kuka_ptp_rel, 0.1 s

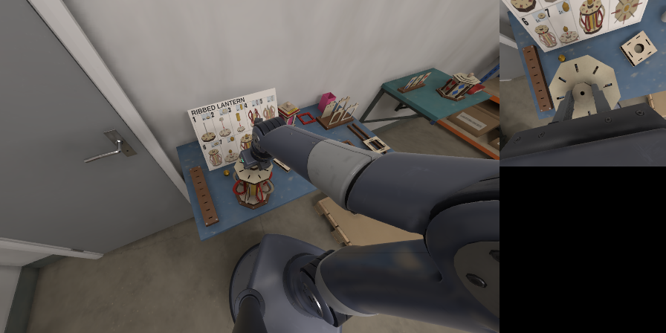R joints -47 9 108 0 43 2, 327 281 233, 24 24 -94, 71 -71 0, 36. Torso joints 503. Base. Camera 7 179 716, 52 19 -83, 35 -94 0

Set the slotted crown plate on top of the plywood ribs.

PTP_REL {A1 -0.01, A2 0.21, A3 0.27, A4 -0.01, A5 -0.49, A6 0.02}
GRIP(0.1)
